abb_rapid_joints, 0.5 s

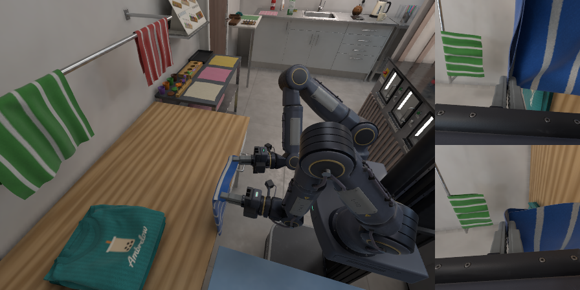R joints -7 60 23 127 9 -90 -128, 510 17 1048, 97 24 -4, -4 0 -100, 3. L joints -14 47 -19 137 1 -90 83, 511 191 1048, 100 0 -4, -4 0 -100, 3. Torso joints 579. Base. Camera 429 553 1650, 20 -69 -69, -96 -28 0
T_ROB_R: MoveAbsJ [-7.3,60.0,23.1,126.6,8.7,-90.3,-127.8], vmax, fine, tool0;
T_ROB_R: g_MoveTo 3.0;
T_ROB_L: MoveAbsJ [-13.7,46.6,-18.7,137.4,0.8,-89.9,83.4], vmax, fine, tool0;
T_ROB_L: g_MoveTo 2.7;
Set_torso [579.1];
Set_base [0.0,0.0,0.0];

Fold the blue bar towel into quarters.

T_ROB_R: MoveAbsJ [-4.3,61.7,21.7,117.1,6.0,-79.6,-128.0], vmax, fine, tool0;
T_ROB_R: g_MoveTo 0.0;
T_ROB_L: MoveAbsJ [-12.6,49.6,-18.3,126.6,0.8,-80.0,83.9], vmax, fine, tool0;
T_ROB_L: g_MoveTo 0.0;
Set_torso [580.0];
Set_base [-0.1,0.0,0.0];
